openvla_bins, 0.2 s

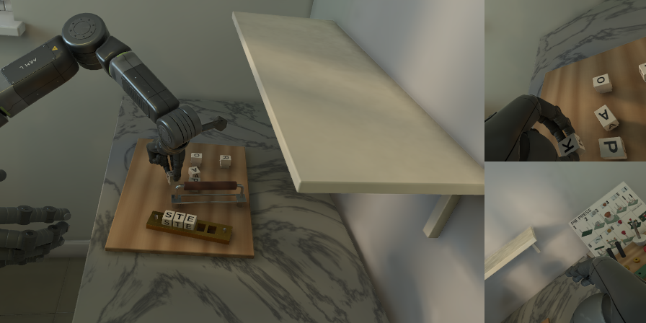R -256 42 484, 46 -12 88, 83 41 -38, 96, tips 15 -12 123, 21 106 124, 4 106 125, -13 107 122, -28 104 102. L -172 28 1020, -5 81 58, 46 54 -71, 17, tips 15 -30 124, 24 -63 125, 6 -62 125, -10 -40 61, -21 -39 55. Base. Camera 691, 13 -81 -57

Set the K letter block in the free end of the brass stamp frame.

128 128 128 128 128 128 255 128 128 128 128 128 128 128 128 128 128 128 128 128 128 128 132 110 113 128 135 133 7 128 128 128 128 128 128 128 128 128 128 128 127 128 128 127 128 128 128
